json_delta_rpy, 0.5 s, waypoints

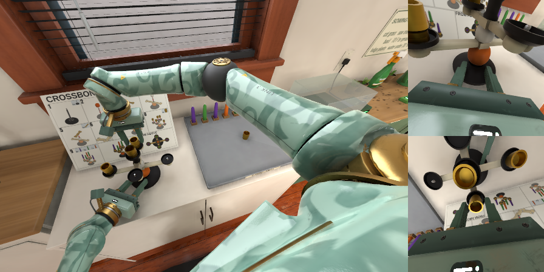R 580 -54 148, 0 1 -100, 38 93 1, 39. L 500 0 27, 57 -76 -30, -80 -60 0, 41. Base. Head -37 48. Camera 153 -47 552, 54 -40 -74, -60 -80 0

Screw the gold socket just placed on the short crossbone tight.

{"right": {"position": {"x": 0.9, "y": -0.2, "z": -0.9}, "rotation": {"roll": -0.4, "pitch": -0.1, "yaw": 58.5}}, "left": {"position": {"x": 0.2, "y": 0.0, "z": -8.7}, "rotation": {"roll": 0.9, "pitch": 1.0, "yaw": -0.2}}, "base": {"forward": 0.7, "left": 0.1, "turn_left": 0.0}, "head": {"pan": 0.1, "tilt": 0.0}}
